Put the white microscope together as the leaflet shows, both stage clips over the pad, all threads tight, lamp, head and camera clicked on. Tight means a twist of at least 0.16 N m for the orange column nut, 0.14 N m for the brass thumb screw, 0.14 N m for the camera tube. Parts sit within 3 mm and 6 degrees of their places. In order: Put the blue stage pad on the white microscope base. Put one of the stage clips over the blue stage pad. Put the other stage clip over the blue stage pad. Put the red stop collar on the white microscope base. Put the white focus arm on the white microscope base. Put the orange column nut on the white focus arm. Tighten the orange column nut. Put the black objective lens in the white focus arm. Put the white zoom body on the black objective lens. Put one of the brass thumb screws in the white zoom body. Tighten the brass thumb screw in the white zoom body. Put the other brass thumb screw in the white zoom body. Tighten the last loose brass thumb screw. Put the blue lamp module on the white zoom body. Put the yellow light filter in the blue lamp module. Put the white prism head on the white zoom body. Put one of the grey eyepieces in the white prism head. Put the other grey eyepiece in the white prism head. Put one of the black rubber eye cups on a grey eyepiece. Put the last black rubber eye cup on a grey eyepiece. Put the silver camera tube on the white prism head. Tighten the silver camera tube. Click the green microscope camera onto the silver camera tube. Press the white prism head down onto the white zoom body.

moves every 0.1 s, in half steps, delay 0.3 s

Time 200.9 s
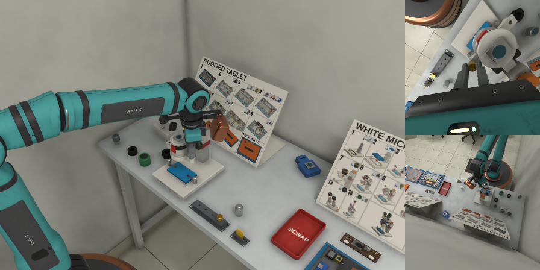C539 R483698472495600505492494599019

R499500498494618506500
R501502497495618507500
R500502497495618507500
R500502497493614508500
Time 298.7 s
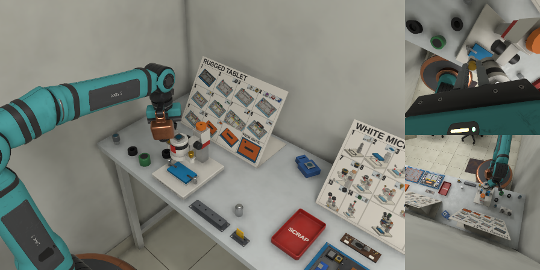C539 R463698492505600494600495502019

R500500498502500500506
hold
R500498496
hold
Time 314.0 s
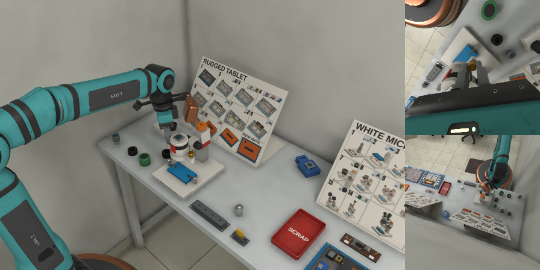C539 R463699492505600495484506599018

hold
hold
R500498496500510500500
R498498496502516500500
R498498498504522502500
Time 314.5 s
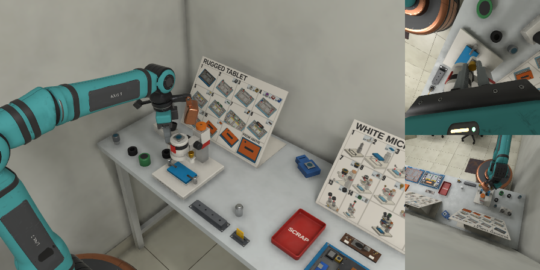C539 R463699492505600495493505600018

R498500498504524502500
R500500496504526502500
R500500496504526502500
R500498496504524504500
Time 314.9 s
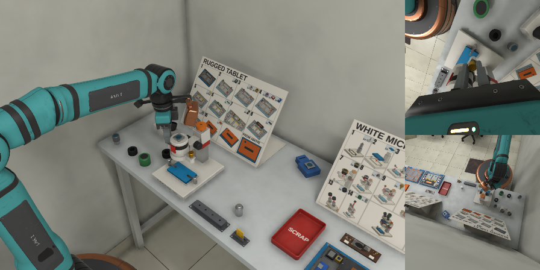C539 R463699492504600496501504600018

R500498496502524504500
hold
hold
R501498496500504500500
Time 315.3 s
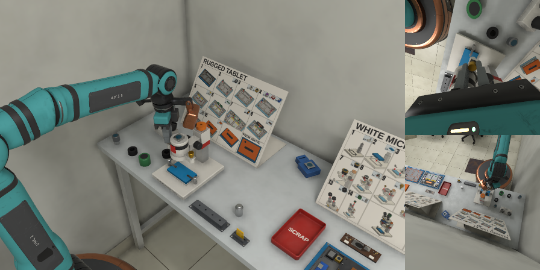C539 R463699492502600498517501599019

hold
hold
R501498496500500500514
R501498496500500500507
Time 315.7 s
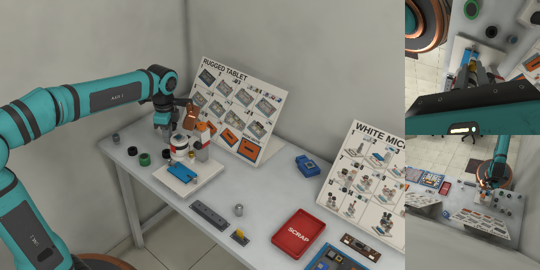C539 R463699492501600499521501598018

hold
R500500498
hold
hold
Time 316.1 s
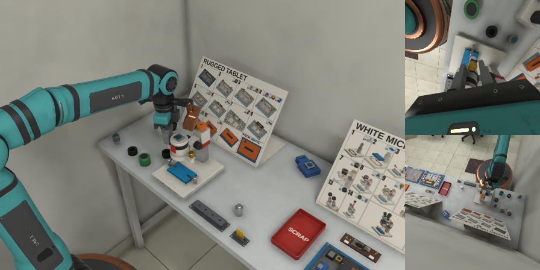C539 R463698492501600499521501598025

R500496498
R500494498
R500488498
R500482498
R500470498
R500458498
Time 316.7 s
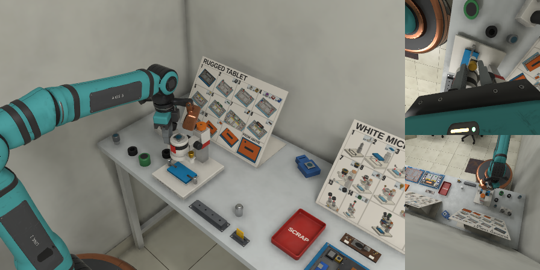C539 R463698492501600499521501598025

R500442498502500502500
R502432498502498502521
R509436492502488502500
R516448486502478502500
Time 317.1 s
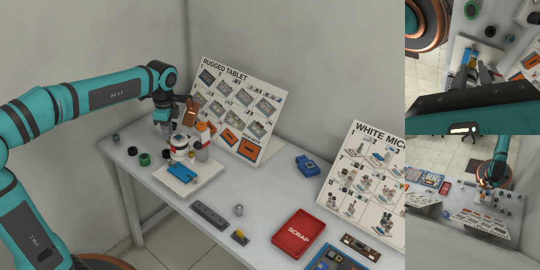C539 R463694492501600499521501598025

R526466479500466502500
R536478472500456500500
R545486465500448500500
R550488462500440500500
